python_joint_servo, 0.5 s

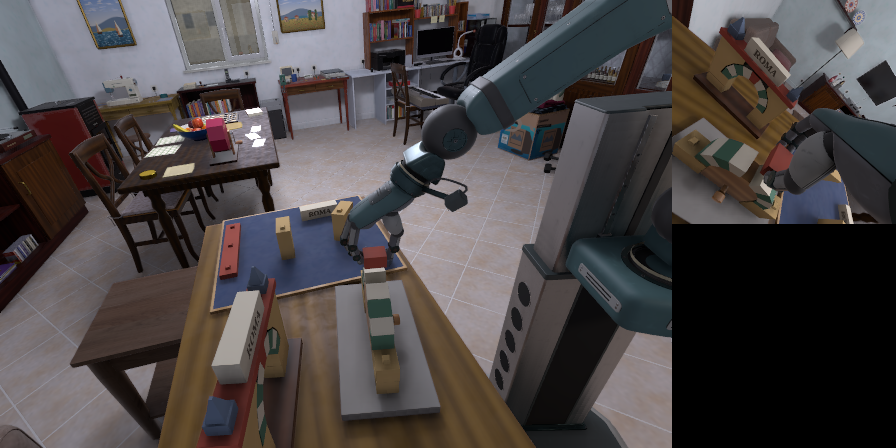R joints 92 9 116 18 -6, 53 -516 232, -6 -1 -100, 5 -100 1, 35, tips 15 20 124, 21 69 126, 4 70 125. Torso joints 636. Base. Camera 514 -538 589, -85 -7 -53, -3 100 -9
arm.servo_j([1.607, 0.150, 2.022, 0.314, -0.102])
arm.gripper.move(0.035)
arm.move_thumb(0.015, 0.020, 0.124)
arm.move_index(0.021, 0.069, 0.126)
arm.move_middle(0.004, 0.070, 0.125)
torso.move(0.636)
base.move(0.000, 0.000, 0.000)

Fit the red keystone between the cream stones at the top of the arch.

arm.servo_j([1.599, 0.200, 2.068, 0.216, -0.097])
arm.gripper.move(0.021)
arm.move_thumb(0.016, 0.034, 0.121)
arm.move_index(0.021, 0.059, 0.123)
arm.move_middle(0.005, 0.067, 0.124)
